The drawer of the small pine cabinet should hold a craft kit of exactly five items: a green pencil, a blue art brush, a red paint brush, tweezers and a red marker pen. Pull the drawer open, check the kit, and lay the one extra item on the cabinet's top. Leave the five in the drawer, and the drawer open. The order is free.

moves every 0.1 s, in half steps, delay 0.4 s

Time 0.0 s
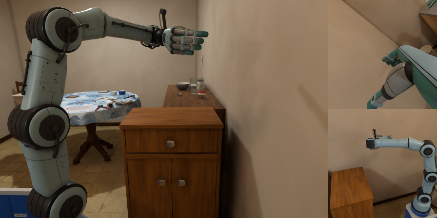C515 R537486444595509471470511405114t518487647i525624648m505625649r485625645l467623622e432484399

hold
R495512504496496501500t500503501i500496501m500496500r500496500l500497501
R489532512493488505500t500507501i500493501m500493500r500493500l500495503
R481554519488480508500t500510501i500490501m500490500r500490500l500493504
R475572526483474512500t500511500i500490500m500489500r500490500l500494503
R474582528480470515500t500511500i500490500m500489500r500489500l501494503
R472584529478468516500t500510500i500490500m500489500r500489500l500494502
R472584529478466516500t500501500i500501500m500499500r500494500l500496502
R472584529478466516500t500513500i500495500m500497500r500495500l500494502
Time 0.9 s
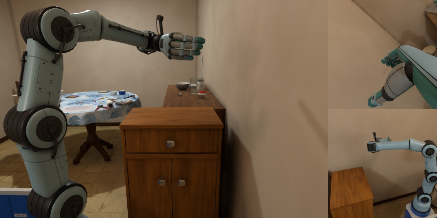C515 R534494447598511481480504402098t518498648i525613650m505614649r485615645l467615626e429484395

R474580528478466516500t500501500i500500499m500498500r500499500l500495501
R476578528477466519500t500503500m500495500r500497500
R476578528479466518500t500499500i500498500m500496500
R476576528478466516500t500513499i500493500
R475574526478466516500t502529496i500485500m500494499
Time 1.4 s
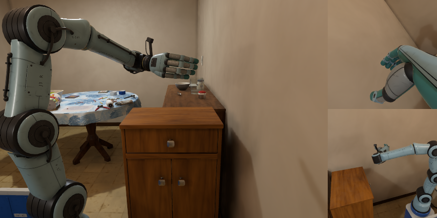C515 R528514455598521504507485401076t518511648i525604650m505605649r485604645l467606630e424484387

R478574527476466517500t500499500i500499500m500499500
R478574527478466516500t500488500m500501500
R478574529478466516500
R478572527478466516500
R478574527477466519500
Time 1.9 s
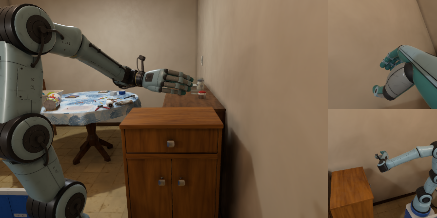C515 R521534463589537525538469413057t519523648i525596649m505599649r485602645l467604630e421485380

R478574527478464516500
R478574529478464516500
R480574528478466516500
R479574531478466516500
R479576531478466516500
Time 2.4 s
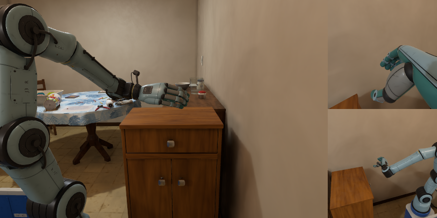C515 R516551470576552539561462430074t518510648i525601649m505601649r485602645l467604630e419486376

R479578531478466516500
R480580533478466516500
R478582535476466517500
R478582535478466516500
R478582535478466516500
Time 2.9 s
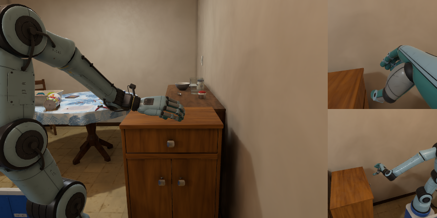C515 R511569477557568546581461457074t518510648i525601649m505601649r485602645l467604630e419486376

R480576533482470515500
R482564527485476512500
R488544519490484508500
hold
hold
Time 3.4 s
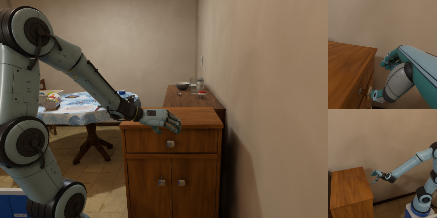C515 R505589485536582545593466487074t518510648i525601649m505601649r485602645l467604630e422486382

hold
R508518512t500504500i500498500m500498500r500498500l500497500
R517536524t500507500i500495500m500495500r500495500l500494500
R524550532l500494500
R524550532t500505500i500495500m500495500r500495500l500494500
R521546529t500504500i500495500m500495500r500495500l500494500
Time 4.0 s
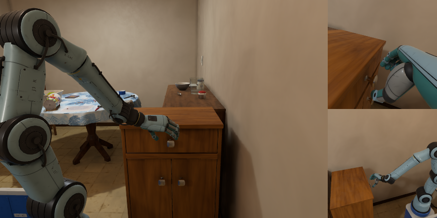C515 R503595488530585544595469495073t518510648i525601649m505601649r485602645l467604630e423487386

R515538524t500504500i500495500m500495500r500495500l500494500
R510522516t500504500i500495500m500495500r500495500l500494500
Ri500495500m500495500r500495500l500494500
Rt499503500i500495500m500495500r500495500l500494500
Rt499503500i500495500m500495500r500495500l500494500
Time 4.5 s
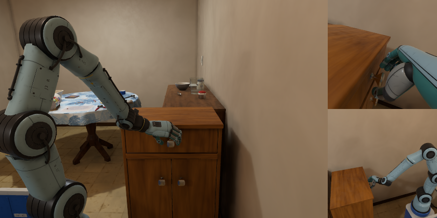C515 R508606495530585544595469495056t518519648i525593649m505593649r485594645l467593630e430490400

Rt500504500i500495500m500495500r500495500l500495500
Ri500495500m500495500r500495500l500495500
Rt500504500i500495500m500495500r500495500l500495500
Ri500495500m500495500r500495500l500495500
Rt500504500i500495500m500495500r500495500l500495500
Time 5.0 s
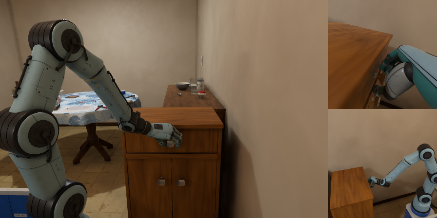C515 R509607496530585544595469495045t518523648i525586649m505586649r485587645l467585630e431490402

Rt500504500i500494500m500501500r500495500l500495500
Rt500504501i500494500m500501500r500495500l500495500
Rt500504501i500494500r500495500l500495500
Rt500505500i500494500r500495500l500495500
Rt500507500i500494500r500495500l500495500
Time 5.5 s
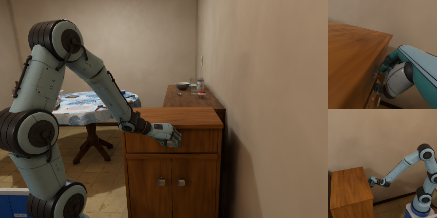C515 R509607496530585544595469495034t518528648i525578649m505580650r485579645l467577630e431490402

Rt500507500i500499500r500495500l500495500
Rr500495500l500495500
Rt500508498i500493498m500497499r500499500l500503500
R499500498t502522492i499484495m500493498
R500500487t503531487i499479492m500490497r500501500
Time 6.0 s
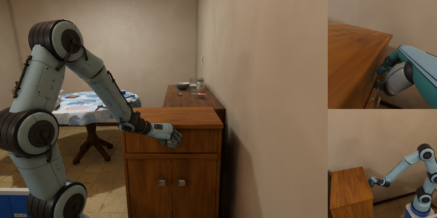C515 R509607496530585544595469495023t518536649i525571650m505582649r485570645l467569630e431490402

R498500475t501530487i499479492m500490497
R497500454t499531486i499477490m500489496
R496500440t498534484i498474488m501488495
R496500421t498535483i497473488
R494500411t497537482i497472488m501486495r500499500l500499500
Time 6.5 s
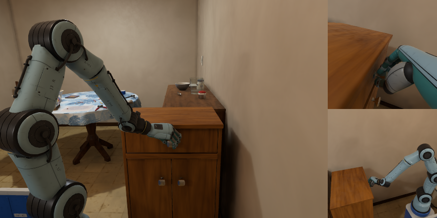C515 R509607495530585544595469495015t523542647i525569650m505580649r485569645l467571630e430490401

R496500402r500498500l500498500
R495500400
R494502398
R494502398
R494502398e435516427
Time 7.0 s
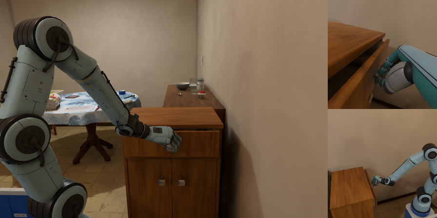C515 R508607481530584544595469495012t522543647i523569650m506578649r485569645l467571630e425490388

R496502402e422528428
R496502410t497537482m499489495e421532438
R496502423
R498502439
R499502454
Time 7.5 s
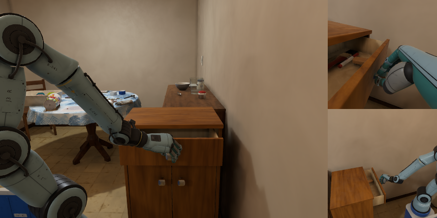C515 R506607457530584545595469495012t522543647i524568650m506577649r485567645l467570630e411492371

Rt496537482i499473487
R501502485
hold
R501504496t496537482i496474488m501489495
hold
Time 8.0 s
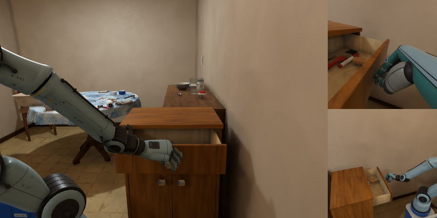C515 R506607445530584545595469495012t521543647i524568650m505577649r485567645l467570630e399497364

Rt497528488i496481492m500492497
R502502495t499510497i500493498m500497499
R502500495t501500500i502500500m499500500
R502498495t501499500m500501500r500501500l500501500
R501496497i501501500m500501500r500502500l500502500
R501494497t499500500m500501500
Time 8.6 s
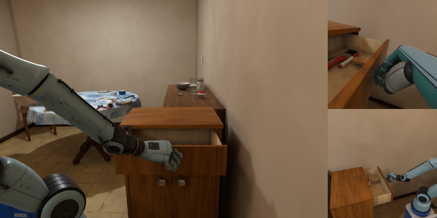C515 R506607444530584544595469494012t520542647i525568650m505577649r485567645l467570630e399497364

R501492497t498499499i501503499m500503499r500504500l500504500e491506493
R501482496497500497500t497494499i500508499m500507499r500508500l500509500e487504486
R502466495492502494500t496490500i499514500m500510500r500511500l499513500e484500478
R504436492489502491500t495486500i498515500m500511501r500511500l500512500e476492466
R506410492484504491500t495483500i498513500m500511501r500512500l500513500e470488457
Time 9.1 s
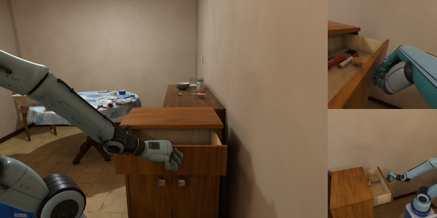C515 R506606444530585544595469495018t522538648i528569650m505579649r485569645l467571630e398497363

R512390498479504488500t498488500i498511500m500511500r500513500l501511500e479484457
R520386514475504490500t500491500i499511500m500511500r500514500l501512500e502482470
R537404544472502493500t502494501i499510500m500509500r500512500l501510500e543466508
R553428575470500500500m500505500l500507500e580454555
R565460600470498504500t501498500m500501500
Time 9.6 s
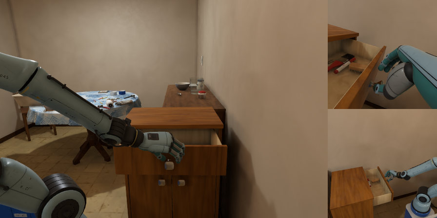C515 R507593442536586537593463495053t517520647i526587649m505594649r485585645l467589630e392496355

R568480610472498505500m500499500
R568496612475498507500m500498500
R567510608475498507500m500497500
R558538588477498508500m500497500
R545570563480498509500m500497500
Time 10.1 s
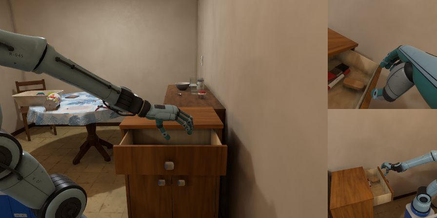C515 R519575457537592515592462504071t518513648i525599649m505604649r485599645l467602630e409487368

R528590531486500509500
R515598507490500508500m500498500
R504590492494500506500
R500574489
R499544492499500503500
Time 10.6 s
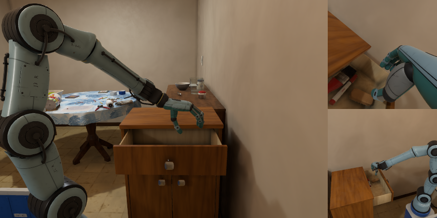C515 R531586475530595498595470512069t518513648i525599649m505600649r485599645l467602630e429485393

R499520496
hold
hold
hold
R497522499t500502500i500499500m500498500r500498500l500498500
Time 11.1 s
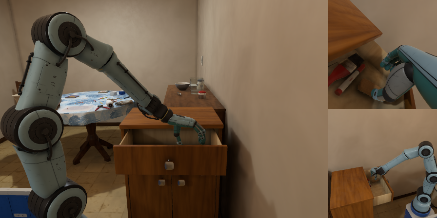C515 R532600473527596495596474512068t518513648i525599649m505599649r485599645l467602630e434487400

R496544495t500505500i500495500m500495500r500495500l500495500
R494560494m500495500
R495558493t500505500i500495500m500495500r500495500l500495500
R497550497t500504500i500495500m500494500r500495500l500495500
R499540498t500504500i500495500m500494500r500495500l500495500
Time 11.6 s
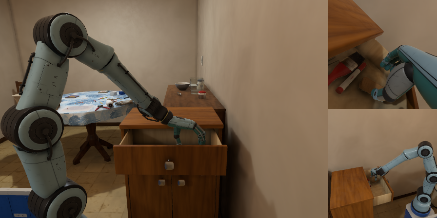C515 R531604473527596495596474512065t518514648i525597649m505597649r485597645l467599630e436488401

R500522500t500504500i500495500m500494500r500495500l500495500
Rt499504500i500494500m500494500r500494500l500495500
Rt499504500i500494500m500494500r500494500l500495500
Rt500504500i500494500m500494500r500494500l500495500
Rt500504500i500494500m500494500r500494500l500495500
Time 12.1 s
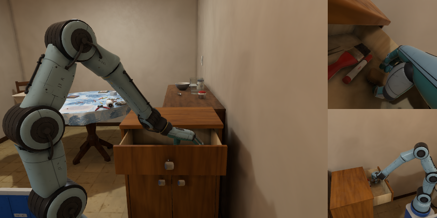C515 R531615472527596495596474512048t518522648i525588649m505587649r485589645l467591630e439491406

Rt500504500i500494500m500494500r500494500l500495500
Rt500504500i500494500m500494500r500494500l500495500
Rt500499500i500494500m500500499r500494500l500495500
Rt500502500i500499500m500498499r500499499l500494500
Rt500510498i500497498m500497498r500498499l500494500
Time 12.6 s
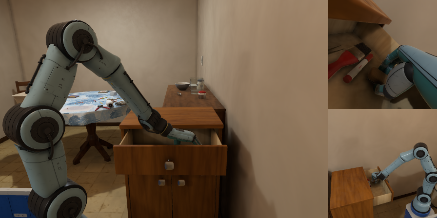C515 R531615472527596495596474512035t518526648i525579649m505579650r485579645l467583630e439491406

Rt501518497i500494498m500495499r500498499
R500498500t501522495i500491497m500494498r500499500
R500488500t501520495r500498500
R498474501i500489497m500493498l500498500
R499454503
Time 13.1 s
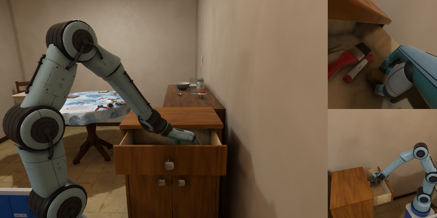C515 R531615472527596495596474512033t518527648i525577649m505577649r485577645l467575630e439491406

R500434506r500497499l500499500
R500416506i499489497
R500404506
R501394504
R501390504
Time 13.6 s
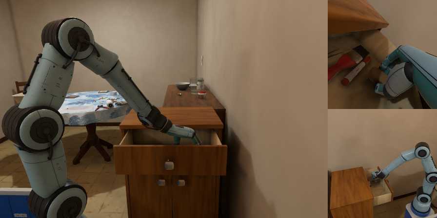C515 R531606473527596495596474512032t519528648i525577649m505577649r485577645l467573630e436488402

R500390506
R500394513t499520496
R500410519
R500428519
R500458513
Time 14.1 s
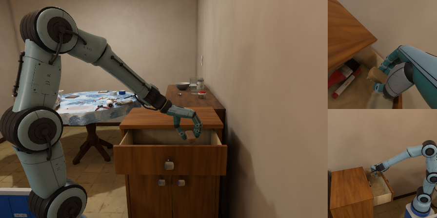C515 R531581474527596495596474512032t519528648i525577649m504577649r485577645l467573630e429484393

hold
hold
R500500500
hold
R499500504
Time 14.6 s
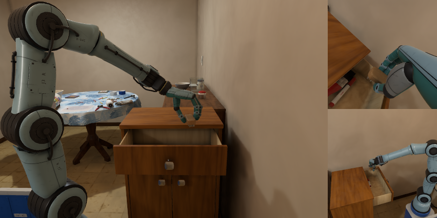C515 R531569477527596495596474512032t518528648i525577649m504577649r485577645l467573630e427482390

R502500525
R503498552
R504498579
R504496598t498520495m501493498
R506498608
R505496613
R505496613
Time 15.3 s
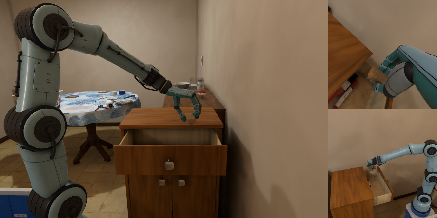C515 R531569485527596495596474512032t518528648i525577649m504577649r485577645l467573630e430483396

R505496613
R505498613
R504502609
R506514595
R503524575
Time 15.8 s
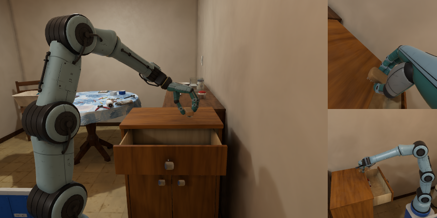C515 R533568510527596494596474512032t518527648i525577649m505577649r485577645l467573630e439487415

R502534548
R500536525
R501536508
R501530502
R499518498
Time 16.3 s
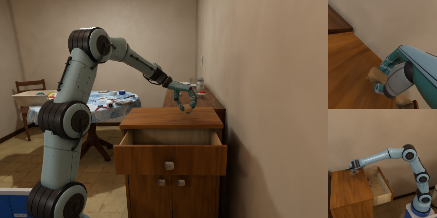C515 R533572530526596494596474512032t518527648i525577649m505577649r485577645l467573630e445493431

hold
hold
R500500500
hold
Rt499515497i500493499m500494498r501498500
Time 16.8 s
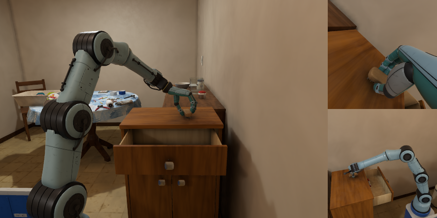C515 R533578532527596495596474512032t518528648i525577649m505577649r485577645l467573630e446495433

Rt500505499i500498499m500498499r500499500
R500498500t500499500i500500499m500501500r500501500
Ri500501500l500501500
R500494500i500501500m500501500r500501500l500502500
R500484500t500500499i500501500m500501500r500502500l500502500
R499468498t500497500i500503500m500503500r500503500l500504500
R497450497t500494500i500508500m500508500r500509500l500508500
